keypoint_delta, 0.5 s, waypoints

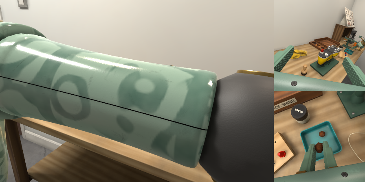R 221 348 503, 34 81 48, 82 0 -57, 17. L -528 134 794, 97 7 25, 25 1 -97, 110. Base. Camera 1189, 1 38 92, 100 -3 0

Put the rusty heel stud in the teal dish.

R505514508513500492485501511 L500500500 B500500500
